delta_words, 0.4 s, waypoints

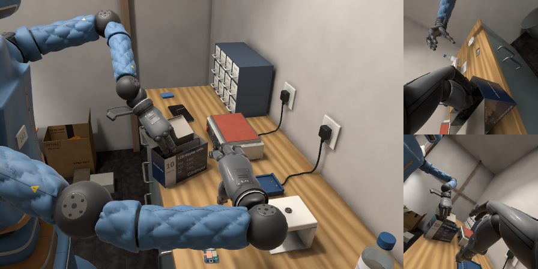R 55 453 571, -18 71 69, -10 -71 70, 88, tips 17 -6 124, 28 99 125, 6 99 125, -17 99 121. L -87 552 819, 37 92 16, -56 9 82, 0, tips 17 -40 123, 24 -53 124, 6 -53 124, -14 -43 56. Camera 1438, 2 51 86, 100 -3 0

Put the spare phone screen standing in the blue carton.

R right 0 close 1t500500500i500500500m500500500r500500500 L down 3 near 1t503483494i499511495m500507497r500500500
